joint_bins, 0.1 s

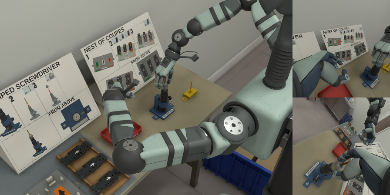R joints 126 16 40 98 5 -30 -79, 478 3 160, 0 -1 -100, 2 100 -1, 34, tips 13 16 105, 20 63 105, 6 63 105, -8 33 55. L joints 110 69 70 111 30 -13 -33, 507 176 208, -12 -70 -70, -99 17 1, 7, tips 14 -25 91, 15 -54 92, 5 -36 62, -8 -34 56. Torso joints 714. Base. Camera -213 866 1114, 50 -54 -68, -73 -68 1

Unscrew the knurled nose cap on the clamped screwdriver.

133 126 132 142 142 159 167 109 128 128 128 128 128 128 128 128 128 128 128 128 128 128 128 128 128 128 128 25 128 128 128 128 128 128 128 128 128 128 128 128 128 128 128 128
